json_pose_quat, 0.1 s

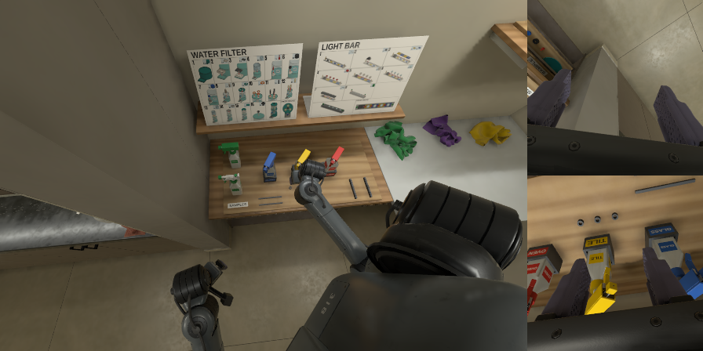R 302 -414 1105, 19 -18 -97, 70 72 0, 60. L 310 91 1148, 0 0 -100, 0 100 0, 94. Base. Head -50 65. Camera 199 -47 1887, 28 -33 -90, -77 -64 0
{"right": {"position": [0.302, -0.414, 1.105], "rotation": [0.122, 0.373, 0.919, -0.050], "gripper": 0.060}, "left": {"position": [0.310, 0.091, 1.148], "rotation": [0.000, 0.000, -1.000, 0.000], "gripper": 0.094}, "base": [0.000, 0.000, 0.000], "head": [-0.872, 1.126]}

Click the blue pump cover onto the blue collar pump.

{"done": true}
